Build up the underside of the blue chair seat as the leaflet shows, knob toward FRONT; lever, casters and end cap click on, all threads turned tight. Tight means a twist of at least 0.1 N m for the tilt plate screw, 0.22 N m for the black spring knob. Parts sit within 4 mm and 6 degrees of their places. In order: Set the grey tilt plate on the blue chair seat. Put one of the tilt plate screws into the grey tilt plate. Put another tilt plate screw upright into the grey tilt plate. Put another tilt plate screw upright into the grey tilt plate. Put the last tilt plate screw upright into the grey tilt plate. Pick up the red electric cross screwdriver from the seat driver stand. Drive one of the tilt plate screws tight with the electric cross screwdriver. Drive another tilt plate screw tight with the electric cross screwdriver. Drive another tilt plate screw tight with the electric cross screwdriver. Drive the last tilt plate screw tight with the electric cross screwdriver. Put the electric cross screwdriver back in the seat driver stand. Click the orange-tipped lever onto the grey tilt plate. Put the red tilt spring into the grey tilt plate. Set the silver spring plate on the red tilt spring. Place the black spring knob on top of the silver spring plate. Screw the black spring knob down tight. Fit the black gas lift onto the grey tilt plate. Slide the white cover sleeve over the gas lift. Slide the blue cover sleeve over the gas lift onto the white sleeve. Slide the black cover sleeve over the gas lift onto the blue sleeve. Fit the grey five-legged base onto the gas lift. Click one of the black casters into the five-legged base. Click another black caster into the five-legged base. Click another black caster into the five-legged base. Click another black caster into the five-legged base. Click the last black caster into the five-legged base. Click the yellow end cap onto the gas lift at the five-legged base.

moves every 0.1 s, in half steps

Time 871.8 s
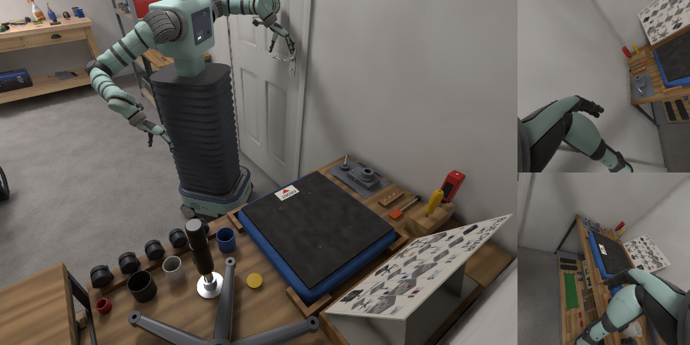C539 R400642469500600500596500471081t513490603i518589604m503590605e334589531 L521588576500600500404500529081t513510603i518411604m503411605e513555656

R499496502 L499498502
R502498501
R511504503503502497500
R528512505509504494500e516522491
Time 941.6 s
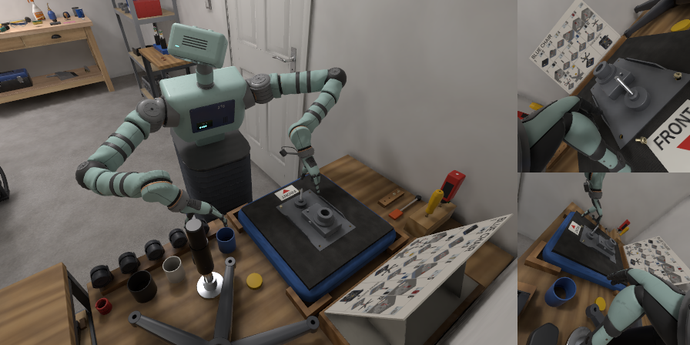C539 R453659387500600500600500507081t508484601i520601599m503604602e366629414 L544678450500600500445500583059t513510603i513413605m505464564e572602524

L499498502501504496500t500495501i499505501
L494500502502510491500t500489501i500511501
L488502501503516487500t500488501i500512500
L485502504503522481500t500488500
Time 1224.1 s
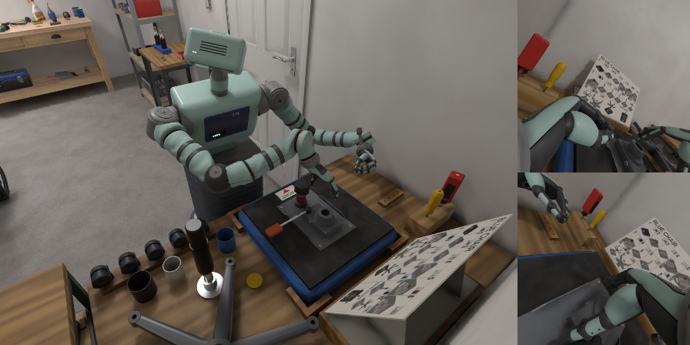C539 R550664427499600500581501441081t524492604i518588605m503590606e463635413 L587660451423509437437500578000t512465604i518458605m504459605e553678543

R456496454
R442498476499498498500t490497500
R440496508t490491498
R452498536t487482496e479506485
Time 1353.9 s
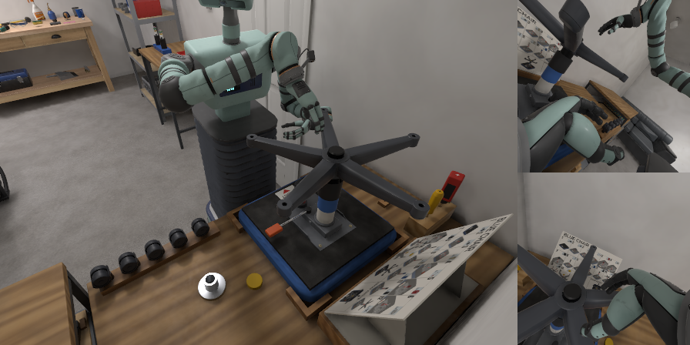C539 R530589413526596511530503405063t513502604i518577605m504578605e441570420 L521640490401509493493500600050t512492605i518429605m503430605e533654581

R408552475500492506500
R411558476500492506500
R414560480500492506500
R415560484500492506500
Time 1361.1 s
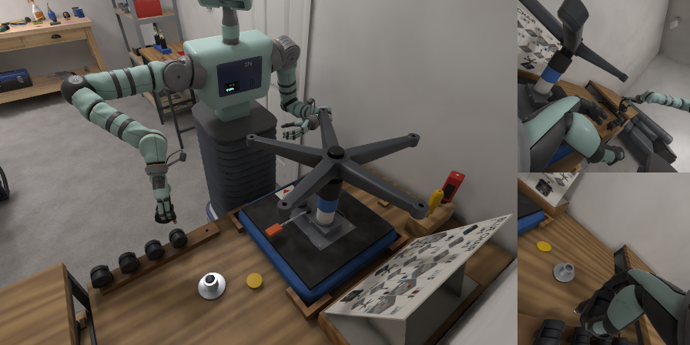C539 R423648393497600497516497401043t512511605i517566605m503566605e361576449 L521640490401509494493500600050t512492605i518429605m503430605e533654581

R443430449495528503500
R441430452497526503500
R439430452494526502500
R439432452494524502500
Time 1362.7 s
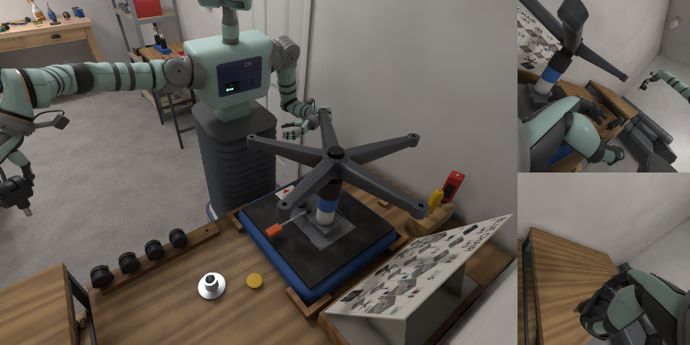C539 R374586350493599485460484410043t512511605i517566605m503566605e365565447 L521640490401509493493500600050t512492605i518429605m503430605e533654581

R462438475494508502500
R477458485495506503500
R490476494
hold
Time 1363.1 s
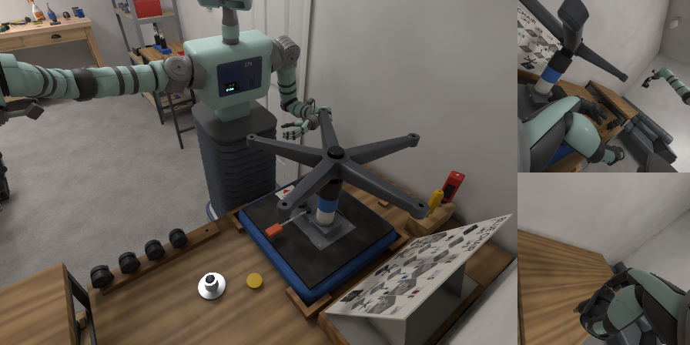C539 R368577346491598483456481412043t512511605i517566605m503566605e369568441 L521640490401509494493500600050t512492605i518429605m503430605e533654581

hold
hold
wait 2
R503494505
hold
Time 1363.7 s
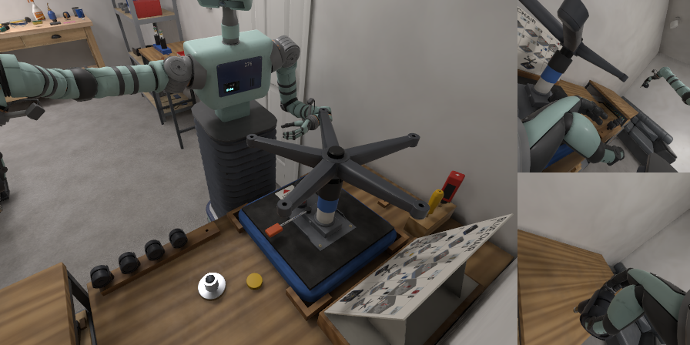C539 R368577346491598483456481412043t512511605i517566605m503566605e369568442 L521640490401509494493500600050t512492605i518429605m503430605e533654581

hold
R501496504
hold
hold
Rt500522496i501486498m500493499 B500500505
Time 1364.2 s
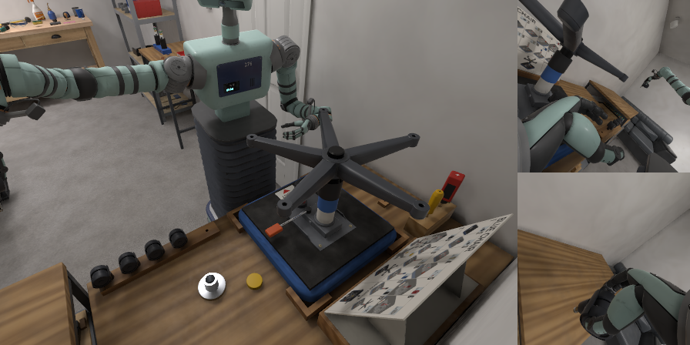C539 R368577346491598483457481412043t512511605i517566605m503566605e369568442 L521640490401509493493500600050t512492605i518429605m503430605e533654581

B500500513
B500500522
B500500531
B501500540
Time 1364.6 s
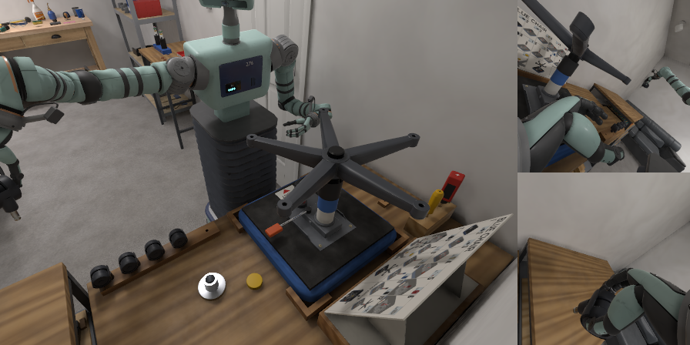C539 R380577340492598482462481409043t511511604i519566605m503567605e375568435 L524640494401509487487500599050t512492605i518429605m503430605e530654585

B501500548
B500500555
B500500561
Rt503522496i499486498m500492498 B501499567
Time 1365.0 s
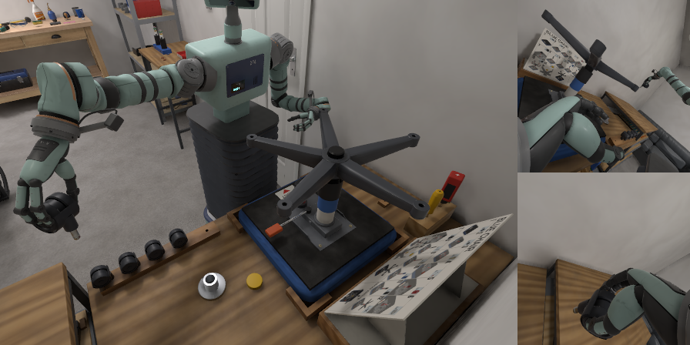C539 R420577327496598481480481404043t511511604i519566605m503567605e394568421 L531640505406509468468500595050t512492605i518429605m503430605e521654595

B501499572
B501500575
B501500577
B501500579
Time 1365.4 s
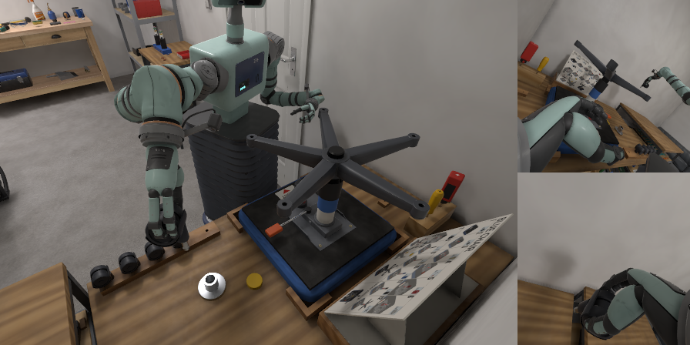C539 R464578321500598481501481402043t512511605i518566606m503567605e422568407 L536640519414509450449500586050t512492605i518429605m503430605e507654605

B501500579
B501500578
B500499576
B500499573
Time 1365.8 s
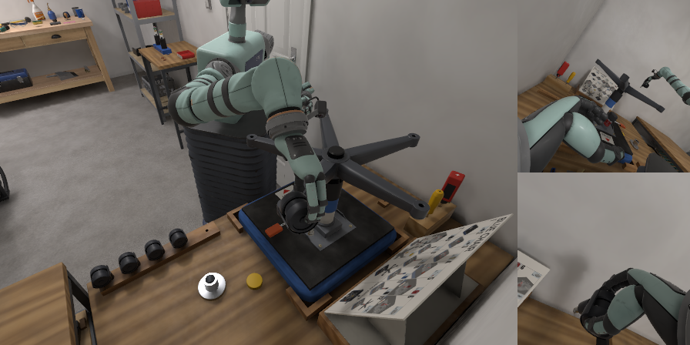C539 R516577327504598481524481405043t512511605i518566606m503566605e455568400 L539640536429509430430500571050t512492605i518429605m503430605e489654613

B501500569
B501500564
B501500558
B500500551
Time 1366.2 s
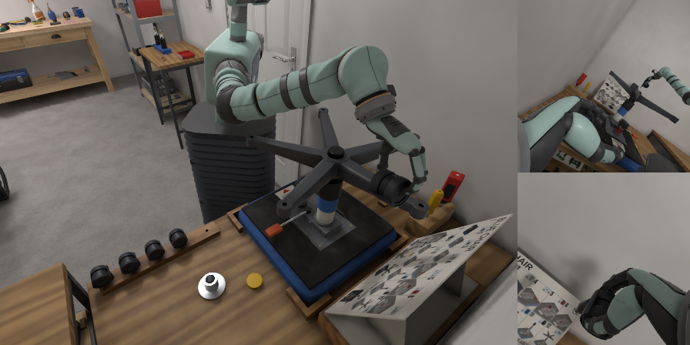C539 R562577343508598483545481413043t512511605i518566606m503566605e483568400 L537640552446509416416500554050t512492605i518429605m503430605e473654615

Rt503522495i499486497 B500500543
B500500535
B501500527
B500500517
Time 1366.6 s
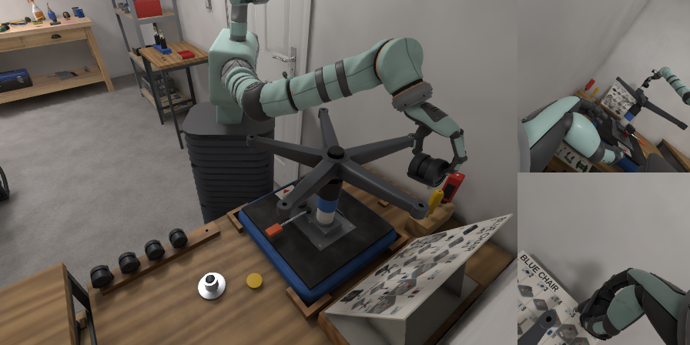C539 R580577353510598483553481418043t513511604i518566605m503566605e498568403 L535640559455509411411500545050t512492605i518429605m503430605e464654616

B500500508
hold
hold
hold
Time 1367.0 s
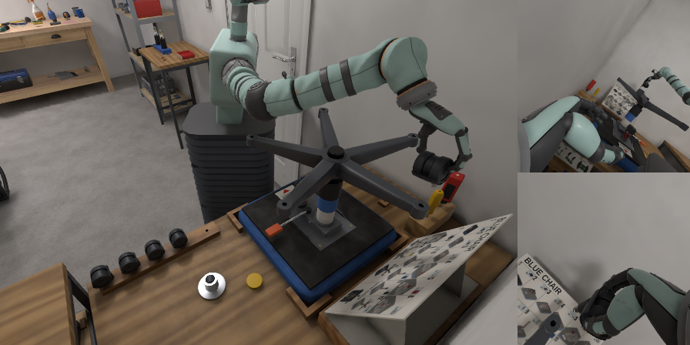C539 R582577354510598484554481418043t513511604i518566605m503566605e500568403 L535640559455509411411500545050t512492605i518429605m503430605e463654616

hold
hold
R514516515500498500500
R528538526500494500500
R527540524500494500500
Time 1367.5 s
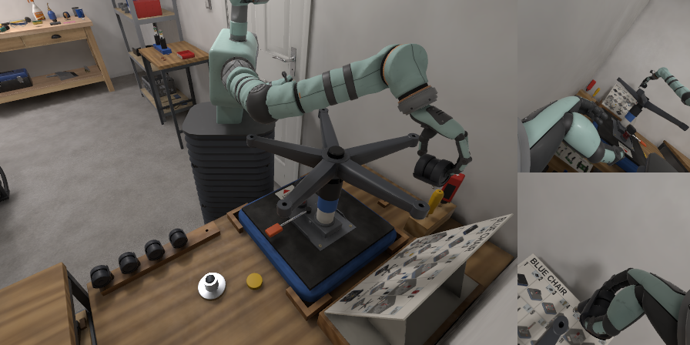C539 R585582357510598484556481419043t513511604i518566605m503566605e501570403 L535640559455509411411500545050t512492605i518429605m503430605e463654616

R522530519502496499500
R512516513
hold
hold
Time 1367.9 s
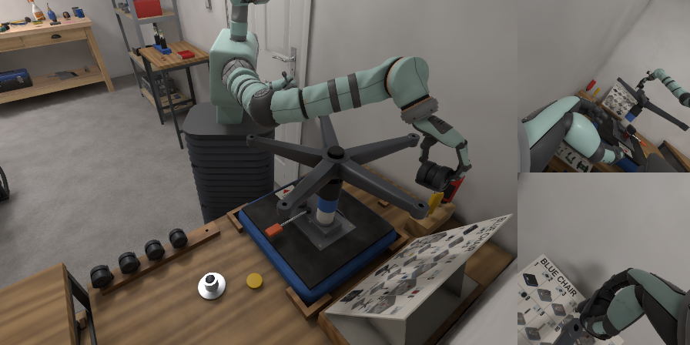C539 R589587359511598485557482420043t513511604i518566605m503566605e502572403 L535640559455509411411500545050t512492605i518429605m503430605e463654616

hold
Rt501522496
R496496501498500501500
R485498500493500504500
R472498497490502509500
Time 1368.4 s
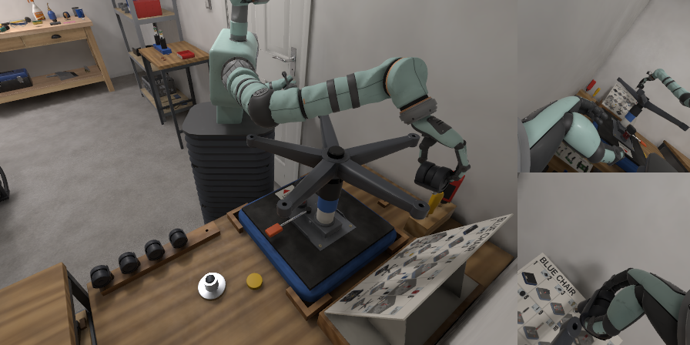C539 R587587359509598483557480420043t513511604i518566605m503566605e501571403 L535640559455509411411500545050t512492605i518429605m503430605e463654616

R472496495490502509500
R481496497493500506500
R490496501
hold
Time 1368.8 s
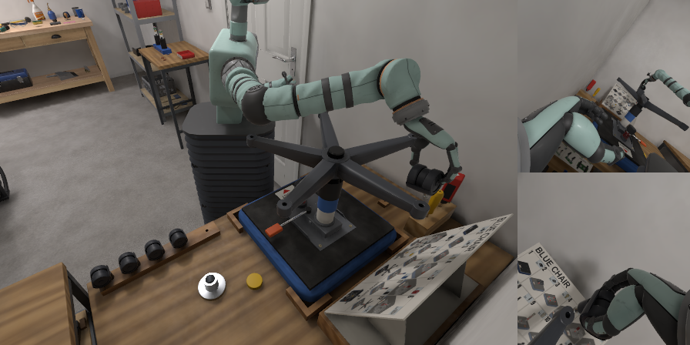C539 R583588357505597478558479421043t513511604i518566605m503566605e498570402 L535640559455509411411500545050t512492605i518429605m503430605e463654616

hold
R498506501498502499500
R496518499
R496518499
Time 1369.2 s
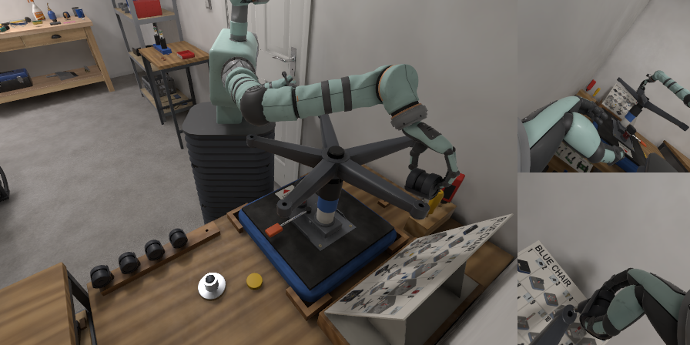C539 R583591357505597477557478421043t513511604i518566605m503566605e497570402 L535640559455509411411500545050t512492605i518429605m503430605e463654616

R496514501
R499510502t500522496
R499506504
R497504505
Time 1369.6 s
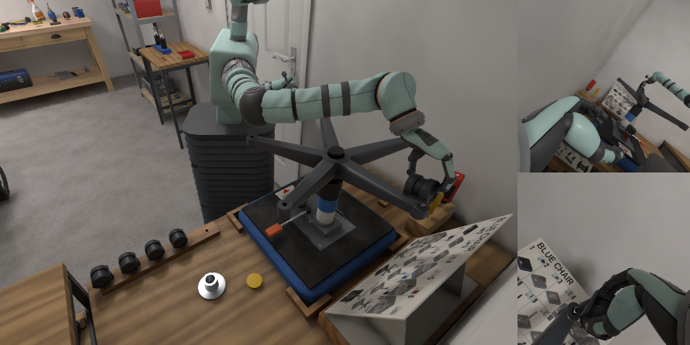C539 R583594357505597477557478421043t512511604i518566605m503566605e496570402 L535640559455509411411500545050t512492605i518429605m503430605e463654616

R495500505
R498496501505500503500
R501496496512500507500
R504498493515500508500
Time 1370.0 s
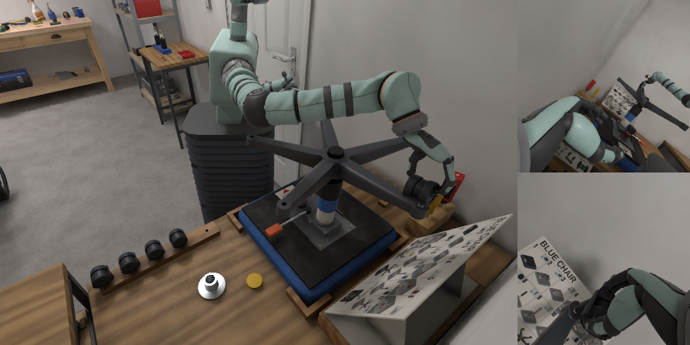C539 R583594356503598481557483420043t512511604i518565605m503566605e498572402 L535640559455509411411500545050t512492605i518429605m503430605e463654616

R504500493513500509500
R504502493513500509500
R503504495510500508500
R502502499505500505500
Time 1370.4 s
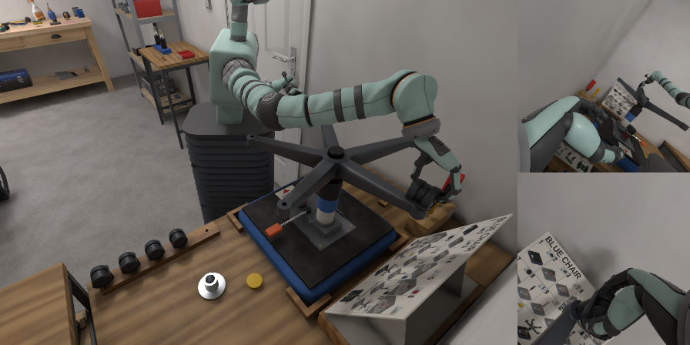C539 R585596355496600491558496419043t512511604i518565605m503566605e507575404 L535640559455509411411500545050t512492605i518429605m503430605e463654616

hold
hold
hold
hold
R507500511495498497500t503526495i499484497m501491498
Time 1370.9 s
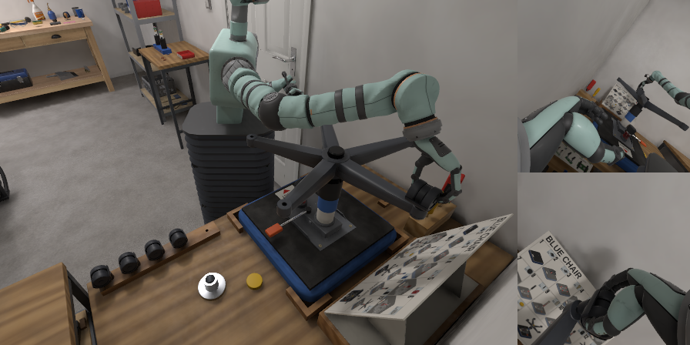C539 R585596355495600492558497419043t512511604i518565605m503566605e508575405 L535640559455509411411500545050t512492605i518429605m503430605e463654616

R515506517493496496500t504535490i499478495m501488497
R513514509t504536489i499477494
R506520500t504537488i500475493m500486496
R503522495498500501500
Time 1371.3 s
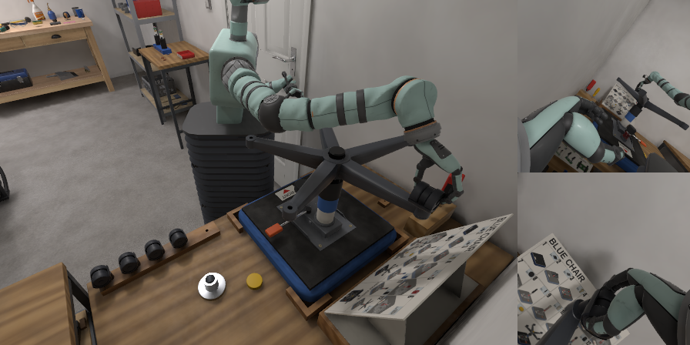C539 R588600356497599489559493420042t512512604i517566605m504567605e508577405 L535640559455509411411500545050t512492605i518429605m503430605e463654616

R503524495
R503524495
R503524495t504534490i499473493m500483496
R503522497
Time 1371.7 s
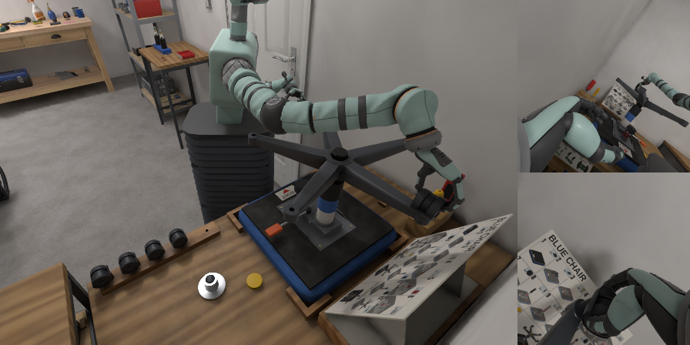C539 R588603354497599488559493420042t511514604i518567605m504568605e509578405 L535640559455509411411500545050t512492605i518429605m503430605e463654615

R503524497t505534489i499473493m500484496
R503524495
R503524495
hold
hold
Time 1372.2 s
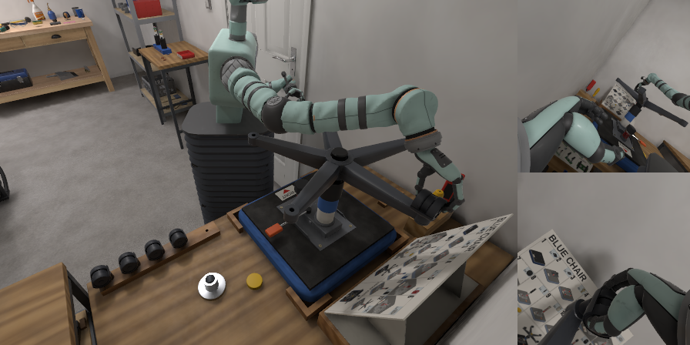C539 R589603354497599488559493420042t510514604i517567605m504568605e510579405 L535640560455509411411500545050t512492605i518429605m503430605e463654615

R502528493
R504534493500498500500
R504532493
hold
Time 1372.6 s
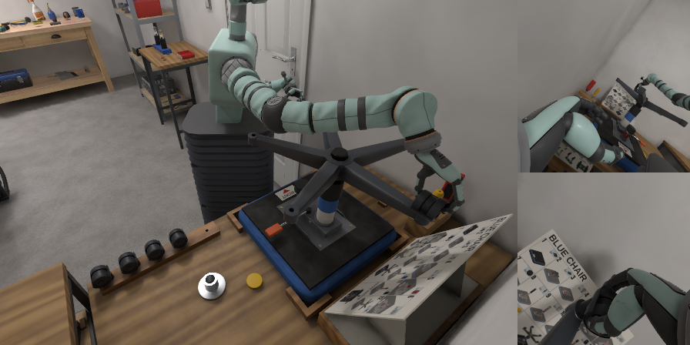C539 R589604354497599488560493420042t510514603i517567605m503568605e511579405 L534640560455509411411500545050t512492605i518429605m503430605e463654615

hold
hold
R502516499
R497502505
R494490508498500501500
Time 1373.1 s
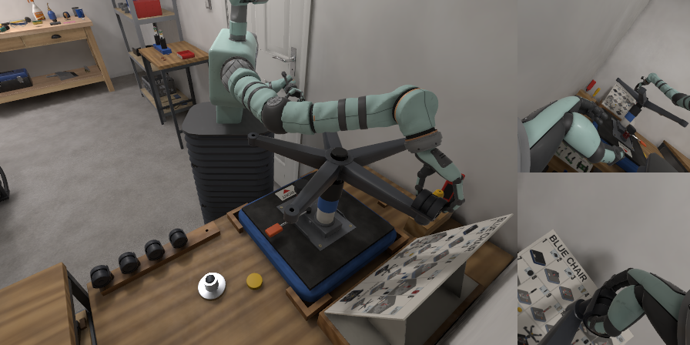C539 R589603354496599489560493420042t510514603i517568606m504569606e510579405 L535640559455509411411500545050t512492605i518429605m503430605e463654616

R491480513
R490474515
R491474513
R494486508
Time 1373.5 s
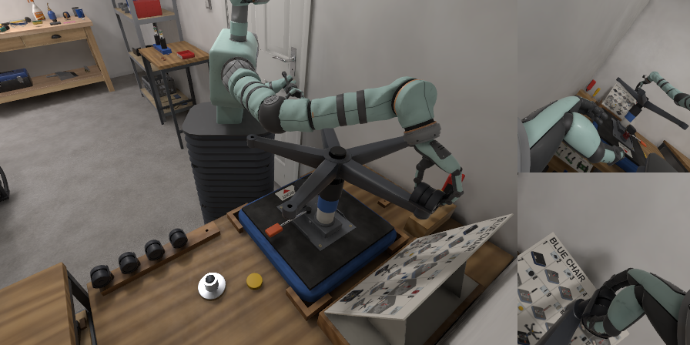C539 R587599356496599488560493420042t511513604i518566606m504567606e507577404 L535640559455509411411500545050t512492605i518429605m503430605e463654616

hold
hold
hold
Rt504534490i499476494m500486497
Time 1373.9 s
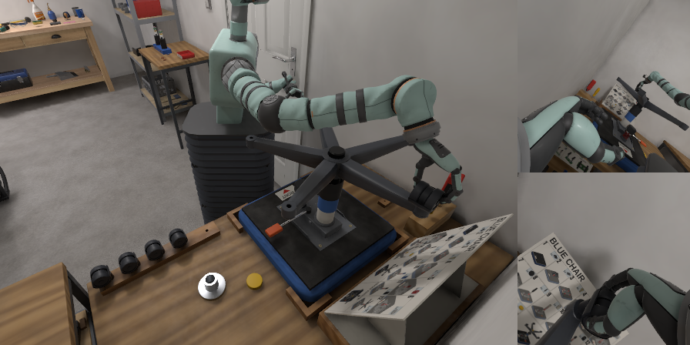C539 R587599356496599488560493420042t511512604i518566606m504567606e507577404 L535640559455509411411500545050t512492605i518429605m503430605e463654616

Rt501517497i500488498m500493499
Rt501500500i501500500m500499500
Rt500499500i500501500m500501500
Rt500499500i500502500m500502500
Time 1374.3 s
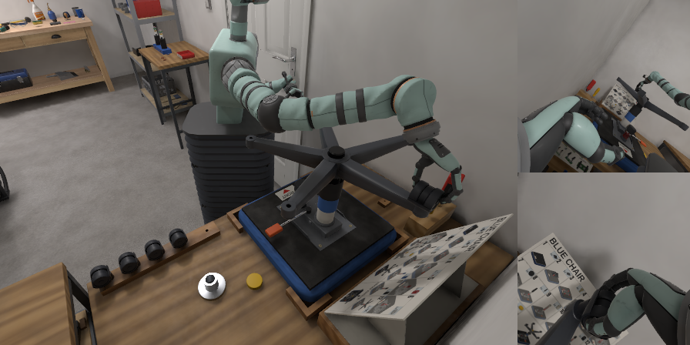C539 R587599356496599488560493420045t511510604i518567606m504568606e507577404 L535640559455509411411500545050t512492605i518429605m503430605e463654616

Rt500499500i500502500m500502500
Rt500498500i500503500m500503500
Rt501492500i500508500m500508500
Rt501488500i500512499m500512499
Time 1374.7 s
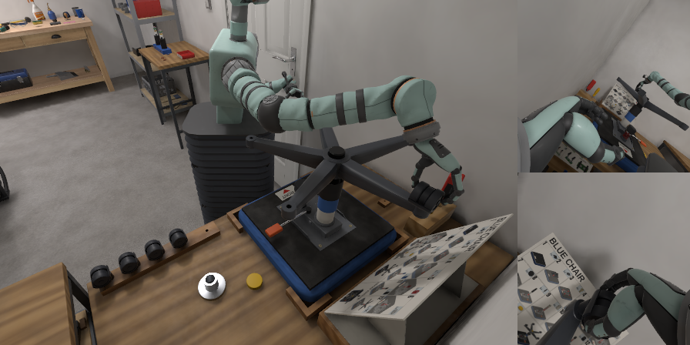C539 R587599356496599488560492420053t511507604i518572606m504573606e507577404 L535640559455509411411500545050t512492605i518429605m503430605e463654616

Rt502491500i500508499m500508499
Rt501496500m500503499
hold
Rm500499500
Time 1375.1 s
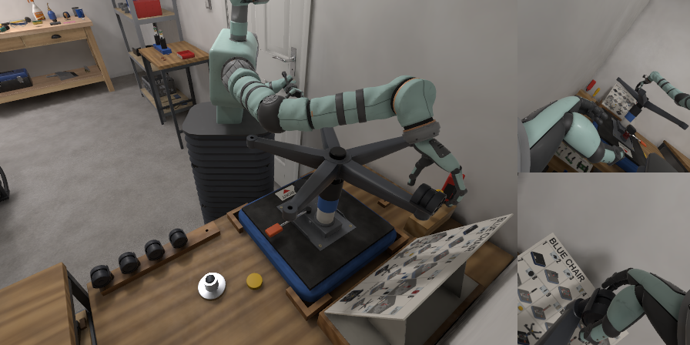C539 R587599356496599488560492420069t512499604i518580605m504580605e507577404 L535640559455509411411500545050t512492605i518429605m503430605e463654616

Ri500499500
hold
hold
R499488502
R499476502
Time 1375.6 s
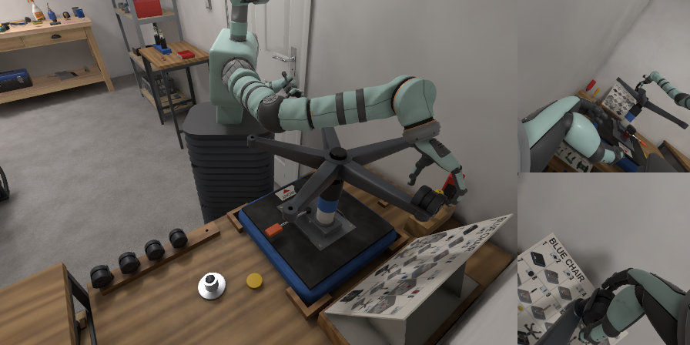C539 R587599356496599488560492420068t512498604i518579605m504580605e507576404 L535640559455509411411500545050t512492605i518429605m503430605e463654616

R497454503
R500440508
R512458530499498498500
R521488554501498498500
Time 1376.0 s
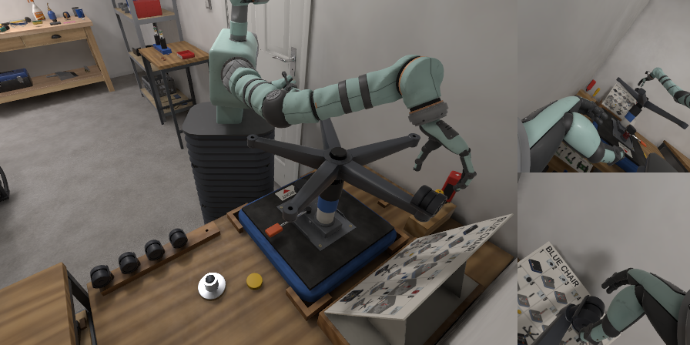C539 R589589359497599488560492421068t512499604i518579605m504580605e510574406 L535640559455509411411500545050t512492605i518429605m503430605e463654616

R511512578501498498500
R496526594
R488532601500500500500
R488534601501502502500
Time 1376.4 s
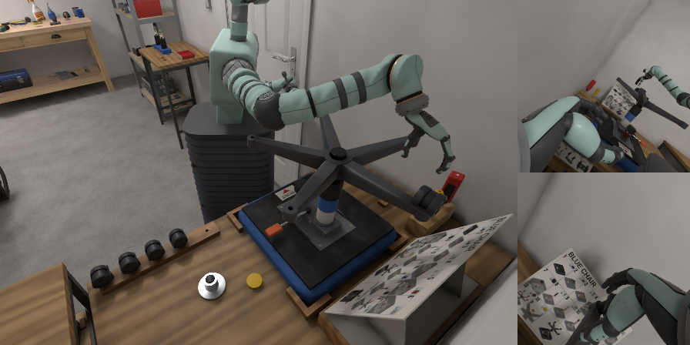C539 R589595378498599488561491421068t512499604i518579605m504580605e504574404 L535640559455509411411500545050t512492605i518429605m503430605e463654616

R491524583501502504500
R495514559
R496506532
hold
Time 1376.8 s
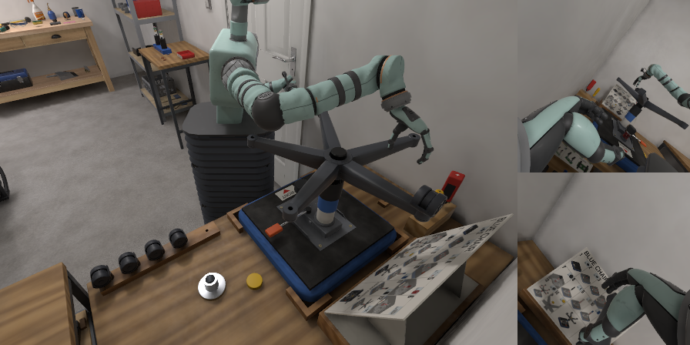C539 R588599391497599487560492420068t512499604i518579605m504580605e503574403 L535640559455509411411500545050t512492605i518429605m503430605e463654616

R497496503
hold
hold
B500500495
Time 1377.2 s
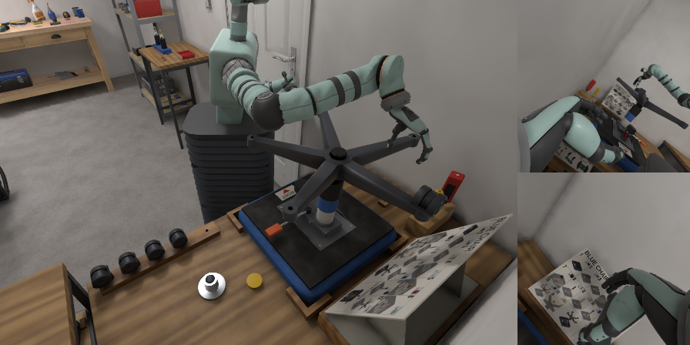C539 R588599391497599488560493420068t512499604i518579605m504580605e503574403 L535640559455509411411500545050t512492605i518429605m503430605e463654616

B500500487
B500500478
B500500469
B500500460
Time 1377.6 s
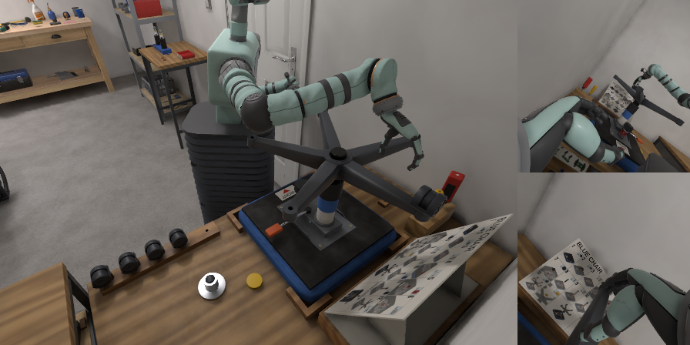C539 R579599384496599488555493417068t512499604i518579605m504580605e495574401 L536640555450509414414500550050t512492605i518429605m503430605e468654616

B500500452
B499500445
B499500439
B500501433
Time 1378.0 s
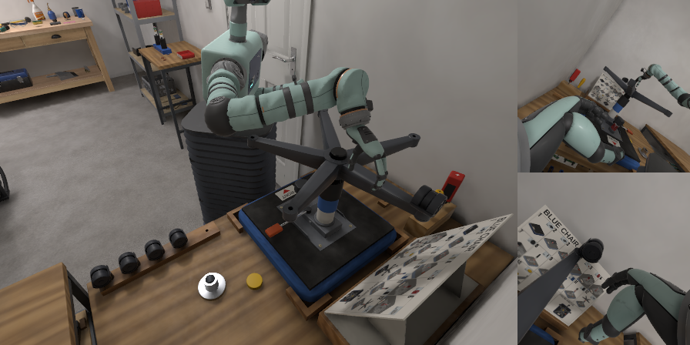C539 R552599367494599489540493409068t512499604i518579605m504580605e472574399 L538640543436509424423500564050t512492605i518429605m503430605e481654614

B500501428
B500500425
B500500423
B499500421
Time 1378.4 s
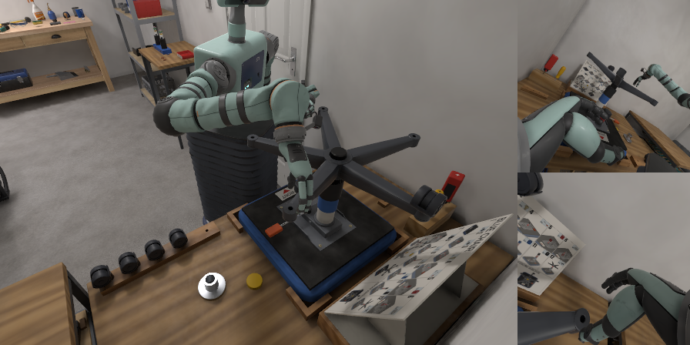C539 R516599354492599491521493403068t512499604i518579605m504580605e440574401 L539640529422509438438500578050t512492605i518429605m503430605e499654609

B499500421
B500500422
B500500424
B499501427
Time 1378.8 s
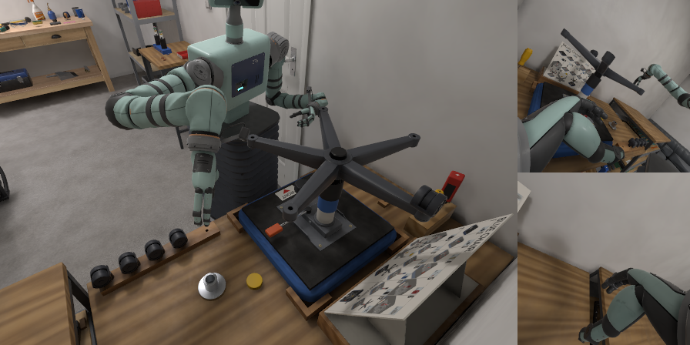C539 R465599348490599493494493400068t512499604i518579605m504580605e408574412 L534640510408509462461500592050t512492605i518429605m503430605e516654599

B499501431
B500500436
B500500442
B500500449
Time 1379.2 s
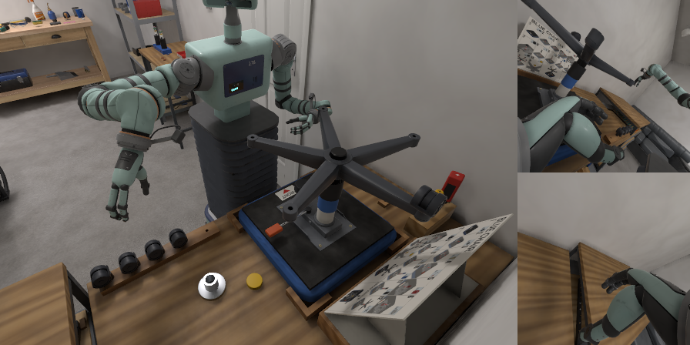C539 R427599352489599495474493404068t512499604i518579605m504580605e385574427 L527640497402509481481500598050t512492605i518429605m503430605e528654588

B500500457
B500500465
B500500473
R501494504 B500500483
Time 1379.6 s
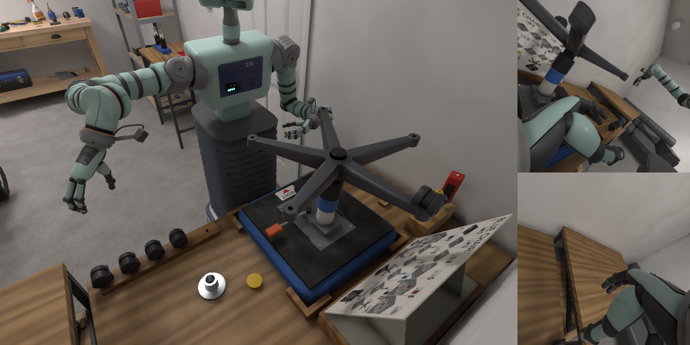C539 R406599358488599497463493407068t512499604i518579605m504580605e373574437 L522640490401509492492500600050t512492605i518429605m503430605e533654581

B500500492
hold
hold
hold
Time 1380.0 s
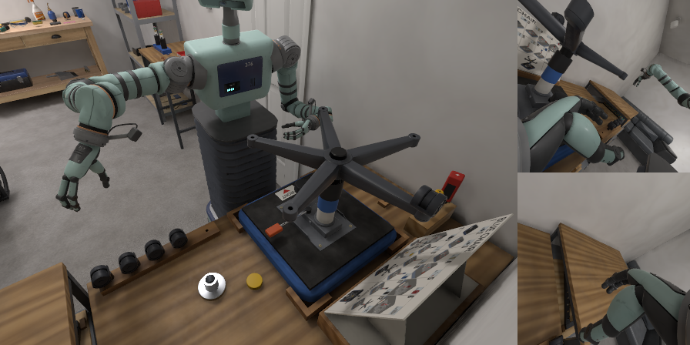C539 R404599359488599497462493408068t512499604i518579605m504580605e371574438 L522640489401509494493500600050t512492605i518429605m503430605e534654580

hold
R508518514500492500500t500502500i500498500m500499500
R516544527501482502500m500498500
R519564538502476501500
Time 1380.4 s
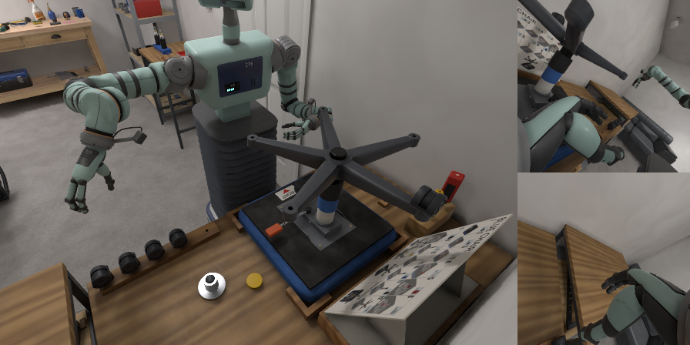C539 R406604361487599496468492406066t512500604i518578605m504579605e369574440 L522640489401509493493500600050t512492605i518429605m503430605e534654580

R522578544502470501500
R527582547502468501500
R527584547504468499500
R527584545504468499500
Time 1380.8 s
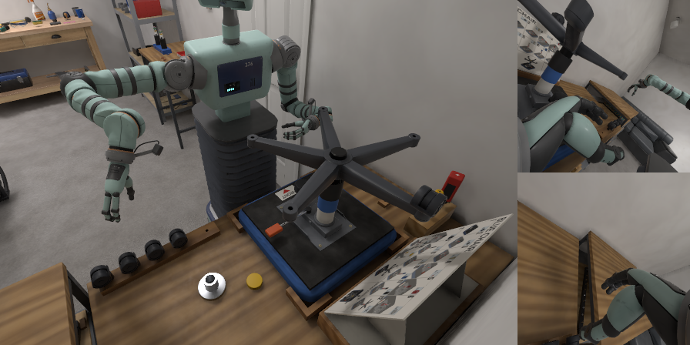C539 R410620370487599495488494401065t512500604i518578605m504578605e363573447 L522640490401509493493500600050t512492605i518429605m503430605e534654580

R527582547502468501500
R527582547502468501500
R525584545504468501500
R525584545502468501500
